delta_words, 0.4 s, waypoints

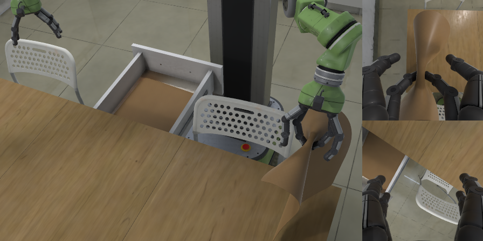R -572 865 1205, 2 99 -15, -99 0 -14, 126, tips 18 -74 147, 18 74 147, -18 74 147, -18 -74 147. L 214 791 612, -25 86 -44, -89 -2 46, 80, tips 18 49 147, 18 -48 147, -18 -9 147, -18 8 146. Camera 1904, -7 74 67, 100 9 0

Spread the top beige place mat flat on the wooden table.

R right 0 tipaway 0 L left 32 down 52 away 16 tipnear 2 cw 3 open 1t500500500i500500500m500505498r500496499
